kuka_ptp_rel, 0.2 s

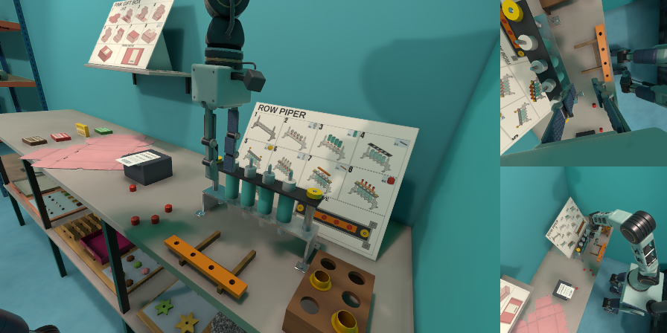R joints -4 24 -36 116 21 45 47, 411 -190 990, 1 0 -100, -100 2 -1, 41. Torso joints 399. Base. Camera 89 -453 1165, 79 48 -39, 54 -83 8

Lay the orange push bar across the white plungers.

PTP_REL {A1 4.02, A2 0.81, A3 1.13, A4 5.63, A5 2.26, A6 -5.92, A7 -5.57}
